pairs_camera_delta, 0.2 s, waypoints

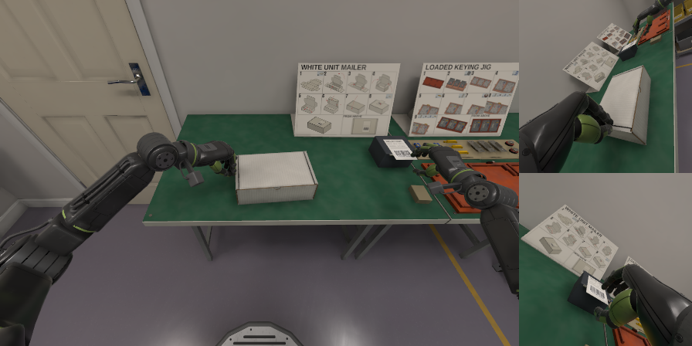R 509 -33 673, 0 8 100, 3 -100 8, 36, tips 15 22 124, 21 73 125, 4 74 125, -13 74 122, -27 76 109. L -87 -2 613, 21 53 82, -72 65 -24, 0, tips 14 -42 124, 21 -52 126, 4 -51 125, -12 -51 121, -27 -53 109. Base. Head 0 47. Camera 584, 0 -68 -73

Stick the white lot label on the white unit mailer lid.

R: position x=+5 y=+2 z=+11 rotation rx=+6.9 ry=+0.3 rz=-0.3 grip=-4 thumb thumb_x=+0 thumb_y=+5 thumb_z=-1 index index_x=+0 index_y=-3 index_z=-1 middle middle_x=+0 middle_y=-1 middle_z=-1 ring ring_x=+0 ring_y=+0 ring_z=+0 little little_x=+0 little_y=+0 little_z=+0 | L: position x=+0 y=+0 z=+1 thumb thumb_x=+0 thumb_y=-4 thumb_z=-2 index index_x=+0 index_y=+3 index_z=-1 middle middle_x=+0 middle_y=+0 middle_z=+0 ring ring_x=+0 ring_y=+0 ring_z=+0 little little_x=+0 little_y=+0 little_z=-1 | base forward=+0 left=+0 turn_left=+0.0
